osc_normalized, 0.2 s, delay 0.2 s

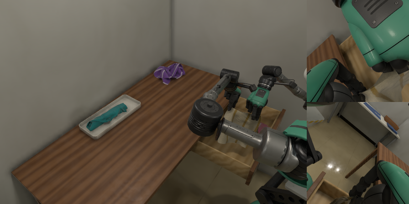R 326 -49 946, -3 12 -99, -22 97 13, 0, tips 12 37 125, 22 46 124, 8 50 126, -10 43 56, -22 42 51. L 444 -23 947, -3 19 -98, -21 96 19, 0, tips 13 -37 125, 22 -49 125, 5 -50 126, -10 -43 56, -22 -42 51. Base. Camera -35 810 1708, 62 -47 -62, -63 -78 -4

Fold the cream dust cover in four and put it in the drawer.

[-0.007, 0.023, -0.144, 0.076, 0.009, -0.002, 1.00, 0.000, 0.000, 0.000, 0.000, 0.000, 0.000, 0.000, 0.000, 0.000, 0.000, 0.000, 0.000, 0.000, 0.000, 0.000, -0.005, 0.024, -0.139, 0.103, 0.035, -0.001, 1.00, 0.000, 0.000, 0.000, 0.000, 0.000, 0.000, 0.000, 0.000, 0.000, 0.000, 0.000, 0.000, 0.000, 0.000, 0.000, 0.000, 0.000, 0.000]
